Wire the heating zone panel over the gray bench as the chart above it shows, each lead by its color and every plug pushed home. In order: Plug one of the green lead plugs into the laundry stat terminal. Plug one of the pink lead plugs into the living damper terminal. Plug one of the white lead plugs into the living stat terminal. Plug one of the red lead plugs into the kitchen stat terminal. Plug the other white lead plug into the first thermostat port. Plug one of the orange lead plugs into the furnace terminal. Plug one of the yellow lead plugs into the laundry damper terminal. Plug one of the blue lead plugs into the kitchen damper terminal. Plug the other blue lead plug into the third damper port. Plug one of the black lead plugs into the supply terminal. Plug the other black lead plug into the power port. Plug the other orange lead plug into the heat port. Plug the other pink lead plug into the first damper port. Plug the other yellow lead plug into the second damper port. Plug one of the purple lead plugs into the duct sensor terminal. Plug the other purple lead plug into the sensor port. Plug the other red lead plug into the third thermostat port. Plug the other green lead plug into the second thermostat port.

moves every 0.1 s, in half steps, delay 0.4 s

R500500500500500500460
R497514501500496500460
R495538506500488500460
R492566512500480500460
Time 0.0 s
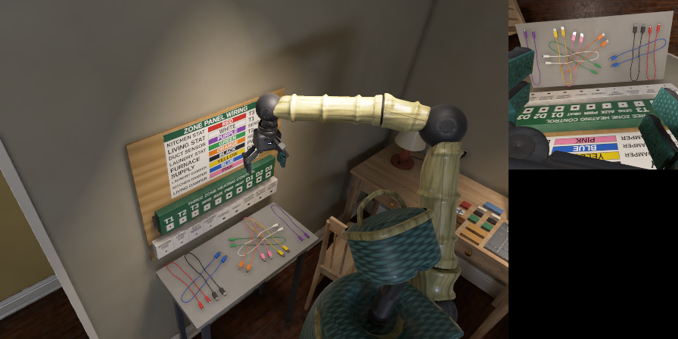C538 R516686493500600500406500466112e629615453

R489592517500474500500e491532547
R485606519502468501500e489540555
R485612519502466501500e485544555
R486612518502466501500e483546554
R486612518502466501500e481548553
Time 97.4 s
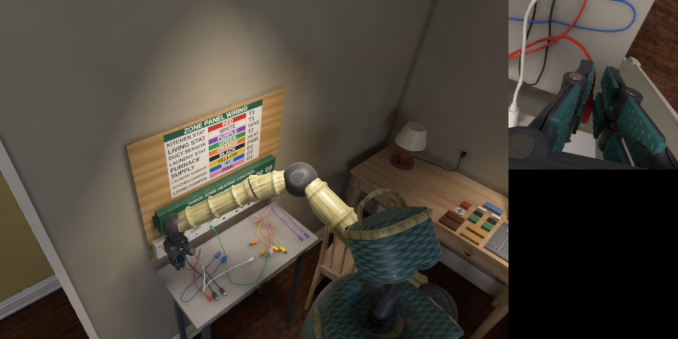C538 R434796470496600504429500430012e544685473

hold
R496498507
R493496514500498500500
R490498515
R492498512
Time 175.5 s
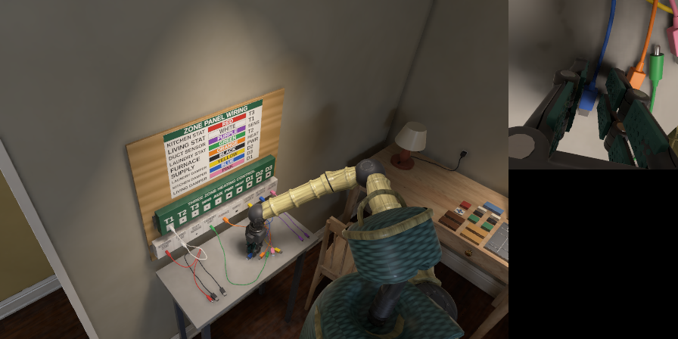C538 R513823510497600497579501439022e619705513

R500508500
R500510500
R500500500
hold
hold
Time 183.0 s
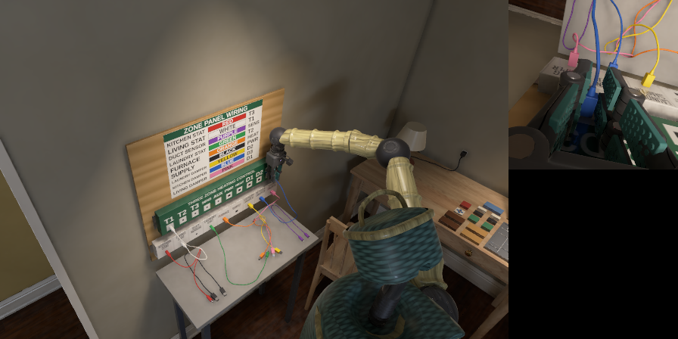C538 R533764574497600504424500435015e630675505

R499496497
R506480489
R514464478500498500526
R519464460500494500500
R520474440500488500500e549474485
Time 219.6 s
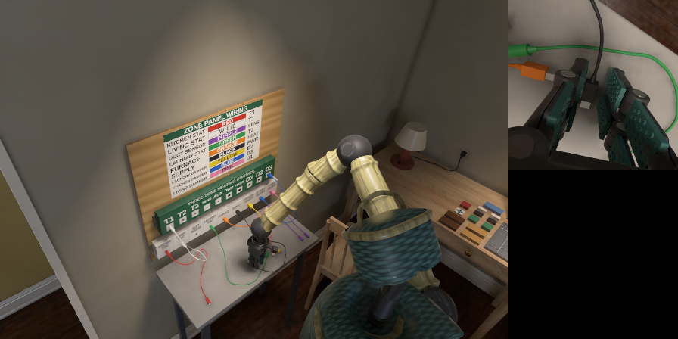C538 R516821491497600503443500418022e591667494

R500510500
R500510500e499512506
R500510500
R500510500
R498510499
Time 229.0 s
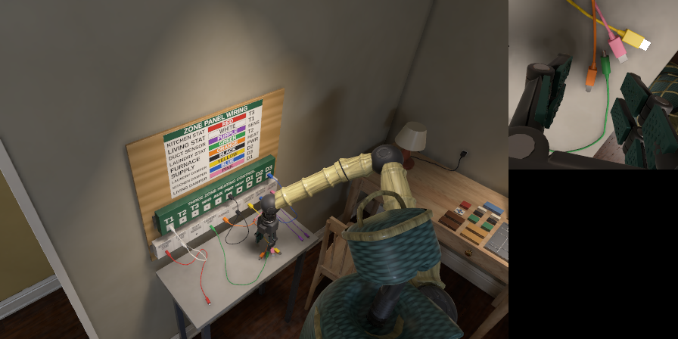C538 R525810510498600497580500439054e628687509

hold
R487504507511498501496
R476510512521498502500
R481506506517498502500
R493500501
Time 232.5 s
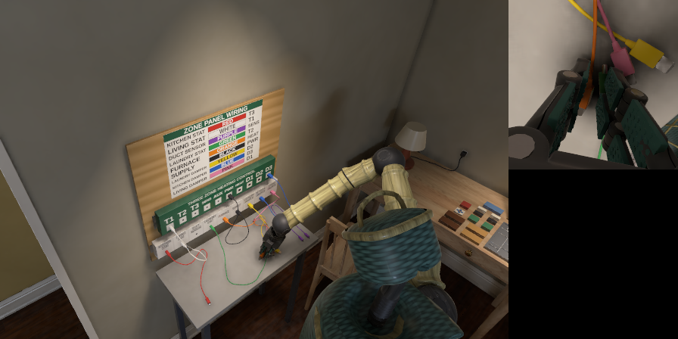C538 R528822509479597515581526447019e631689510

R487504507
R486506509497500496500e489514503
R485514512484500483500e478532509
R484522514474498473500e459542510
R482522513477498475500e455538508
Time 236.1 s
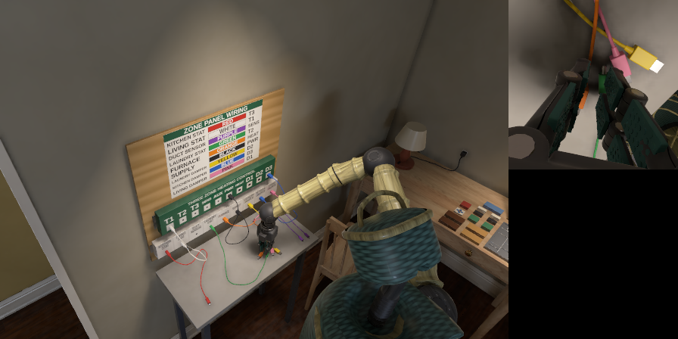C538 R527820511500600500585500447019e622690510

R500506500
R500500500
hold
hold
hold
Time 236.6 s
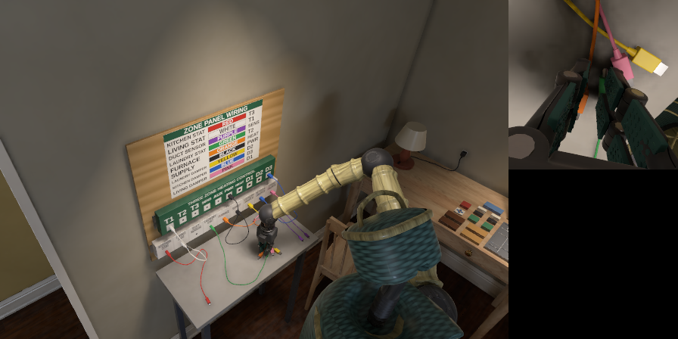C538 R526823511500600500585500447019e621691510

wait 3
R495500502
R491500504
R490504506
R488508505
R487516507496500503500
R486522509494500503500
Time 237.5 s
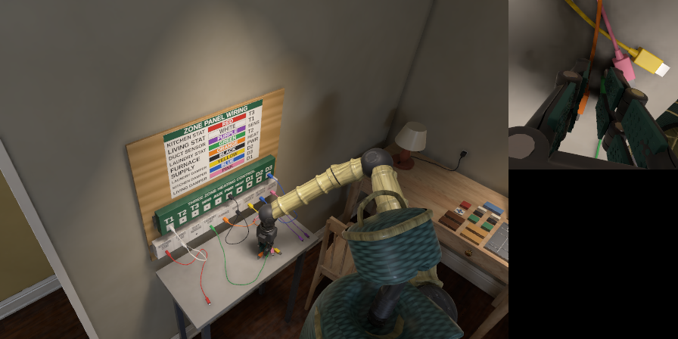C538 R526823512500600500585500447019e621691510

R491516509
R495510504496500503500
hold
hold
hold
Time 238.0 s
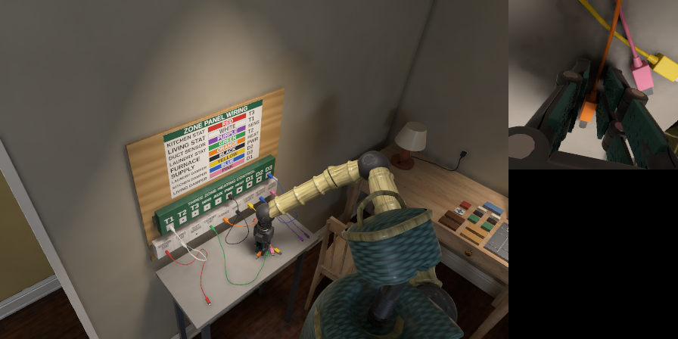C538 R522826514499600497585499447019e619695511

hold
R500502500500500500481
hold
hold
R498502499
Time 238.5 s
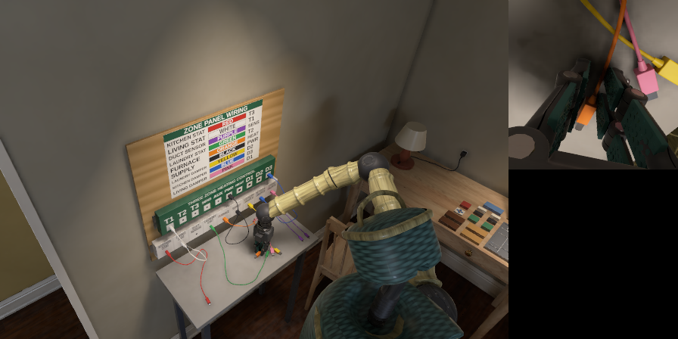C538 R522826514498600496585500447019e620697511

hold
hold
hold
hold
R497500494
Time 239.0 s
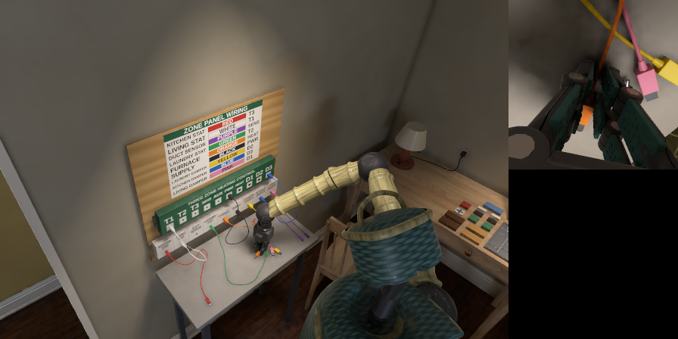C538 R522826514498600496585500447012e620697511

R493496487
R483496476
R475496467e477498497
R475500467e477500497
R482502475500500500510e483500498
R491502486500500500507
hold
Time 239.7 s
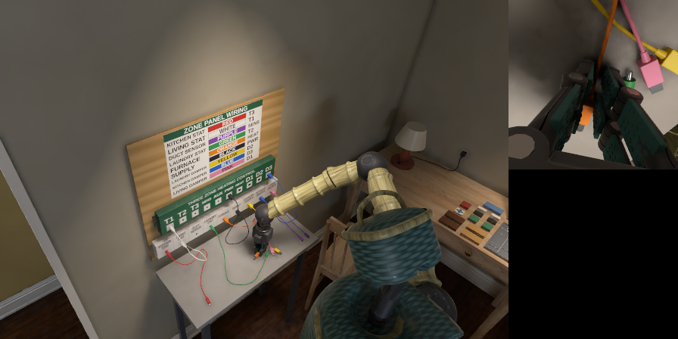C538 R520826511498600496585500447012e618696511

hold
hold
hold
hold
hold
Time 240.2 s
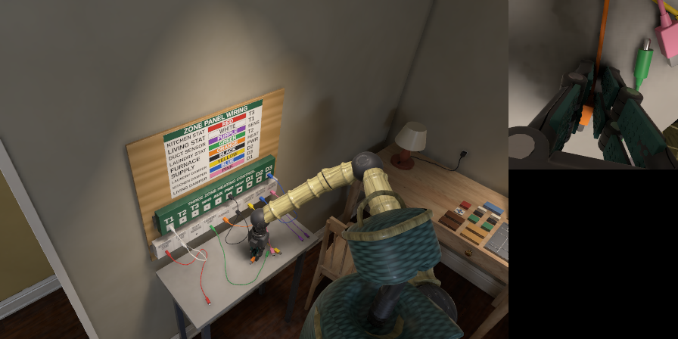C538 R516826506498600496585500447012e613696510

R498484499499500497500
R496470498497500494500
R488472496492500480500
R482482495489500469500
R479488496486500470500
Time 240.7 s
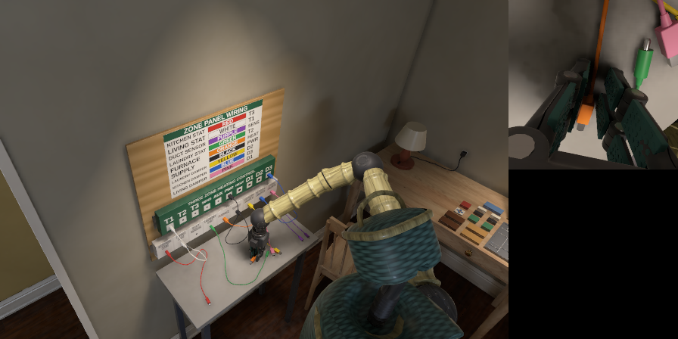C538 R516826506498600496585500448019e613696510

R486492497490500477500
R496496498496500487500e474514498
hold
hold
R498500499
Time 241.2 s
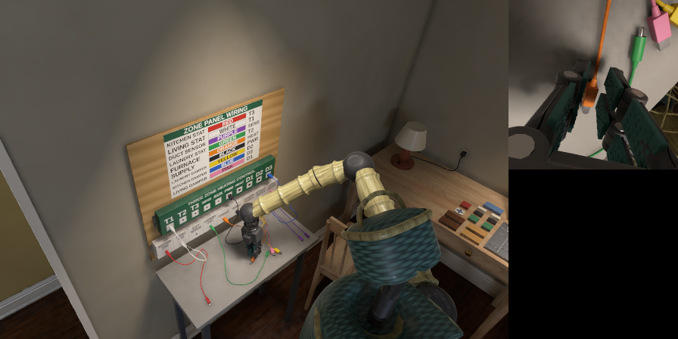C538 R513820505516598488583480448019e603695508

hold
hold
R499502502
R499508502
R499510502500498500500
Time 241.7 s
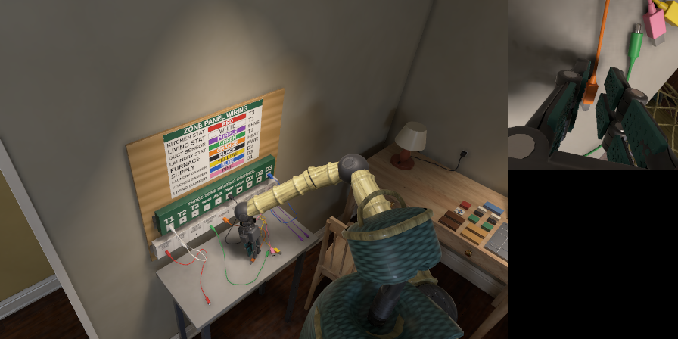C538 R513820505522597486582474449019e600697508

R499510502
R500508500
R500508500
R500506500
R500506500
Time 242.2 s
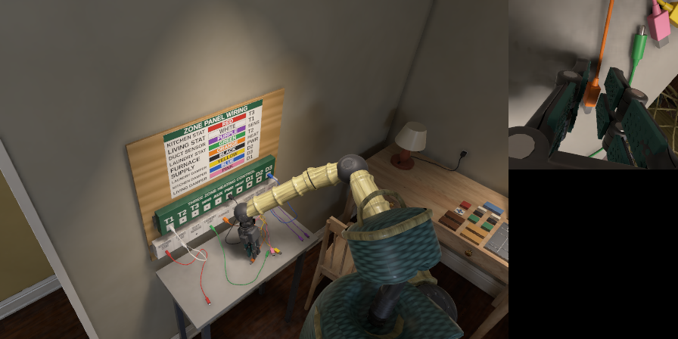C538 R512822506522597486582474449019e599698508

R500506500
R500506500
R500500500
hold
hold
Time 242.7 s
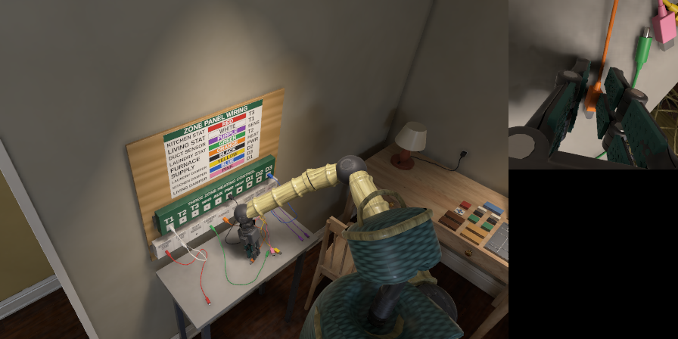C538 R512824506522597486582474449019e599699508

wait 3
R506500497
R510502494
R513504493
R514506491501500503500
R516512490509500518500
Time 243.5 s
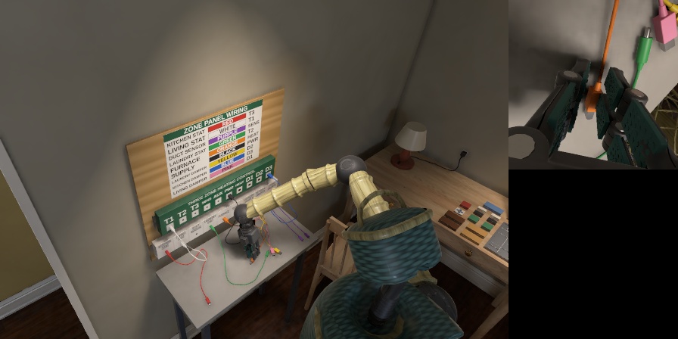C538 R513824506522597486582474449019e598699508

R519516490516502535500
R516510490514502534500
R510502494508500524500e549488505
R502502496505500512500e525502504
R500500500
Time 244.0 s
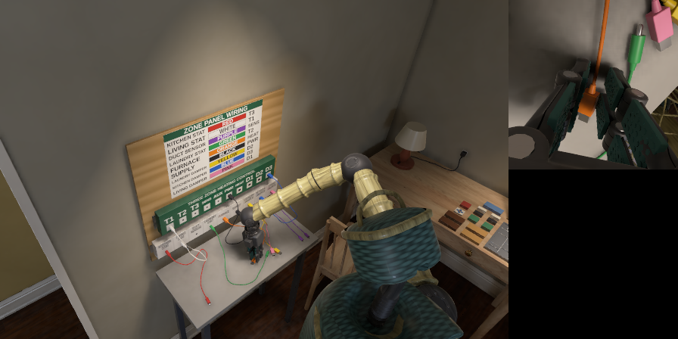C538 R516826503513599491584484448019e603697509

hold
hold
hold
R498502499498500499481
hold
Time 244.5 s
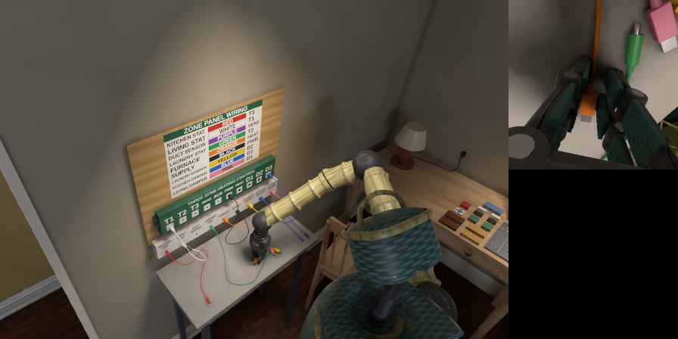C538 R518826502498600497585500447019e614694510

R500504500
hold
hold
hold
hold
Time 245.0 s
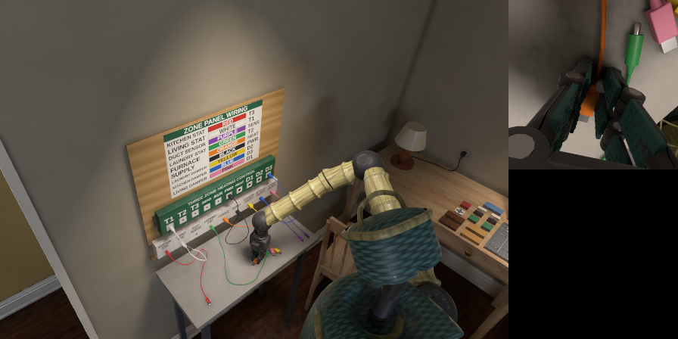C538 R518826502498600496585500447015e614694510

R502480496
R509458491500500500500
R529456466
R554466436e540456492
R568468421500502500500e547452488
R568458421498506499500e549446485
R549428444498516499500e550436478
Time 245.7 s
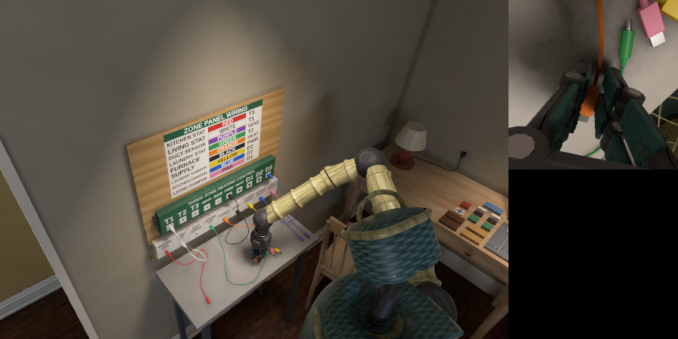C538 R520821501498600496585500447015e615691509

R525398474498526499500e549428471
R508382493498530499500e549428467
R501380503498534499500e545434465
R493382519498544499500e537436463
R482386534498554499500e524440463
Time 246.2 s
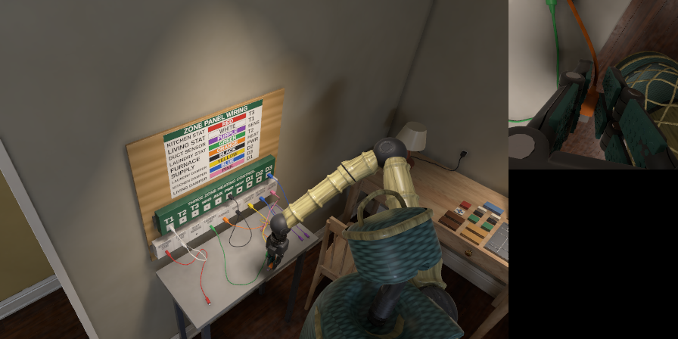C538 R535806483497600497580501440015e627675505

R469402556498568499500e503450468
R457422574498578499500e481458472
R449444590498584499500e459468479
R447460598500584500500e445476485
R446470600503584499500e436482489
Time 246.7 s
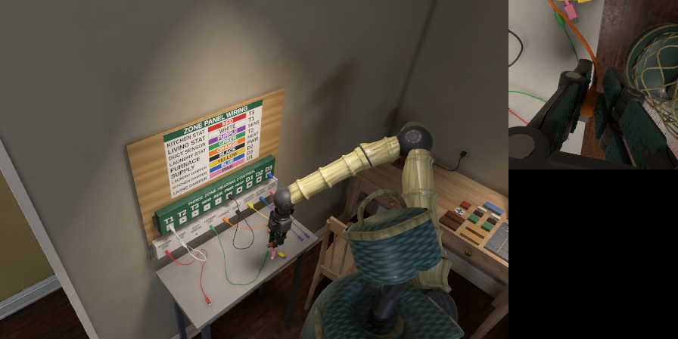C538 R534775488496600498549500413015e639657495

R444476599503584499500e429488490
R442484603503584499500e419498492
R441494600502576501500e417508495
R447510585502558501500e425520502
R456520567502538501500e437528508
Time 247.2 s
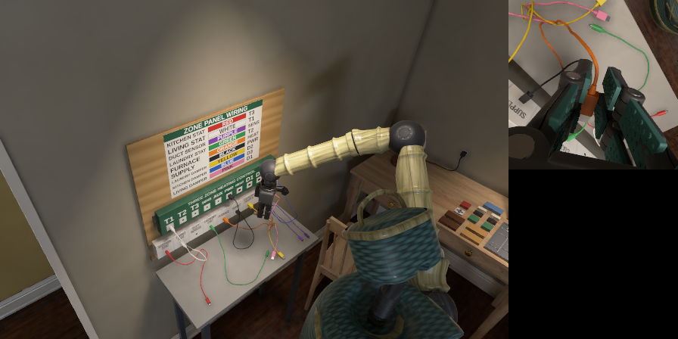C538 R520762514496600500471499404015e628649490

R466520548503520499500e454528510
R474512534504508500500
R486506518
hold
hold
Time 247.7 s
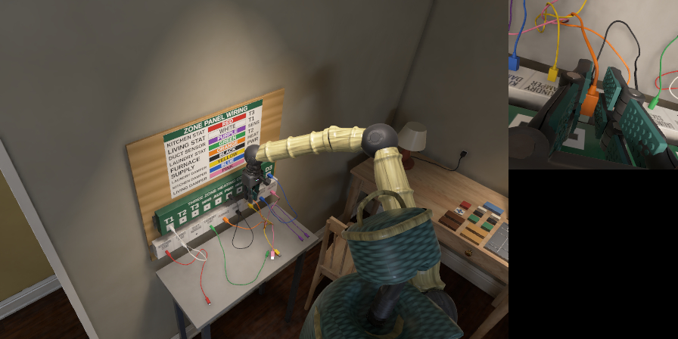C538 R506763537497600502425499434015e608653491

hold
R498500499
hold
R496500503
R494500508498498499500
